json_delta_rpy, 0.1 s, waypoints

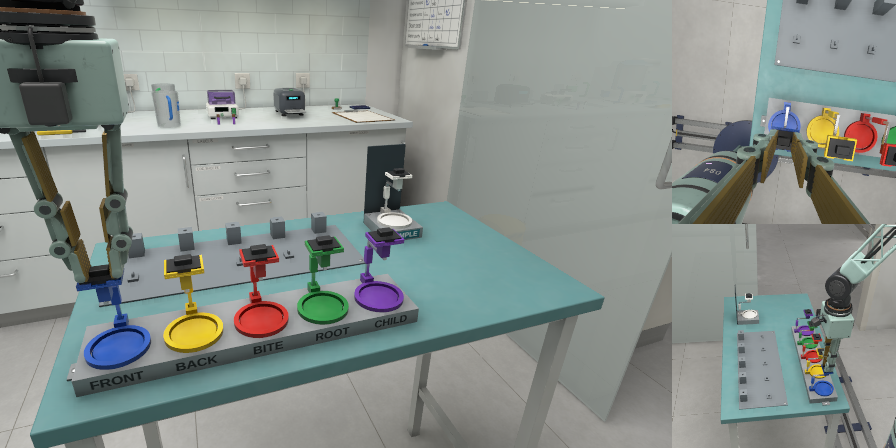R 360 -243 163, 1 1 -100, -1 -100 -1, 28. Base. Camera -153 -353 411, 85 -33 -41, -35 -94 2

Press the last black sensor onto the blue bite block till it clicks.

{"arm": {"position": {"x": 1.9, "y": -0.7, "z": 6.0}, "rotation": {"roll": 0.1, "pitch": 0.1, "yaw": -0.1}}, "base": {"forward": 0.0, "left": -0.5, "turn_left": 0.0}}
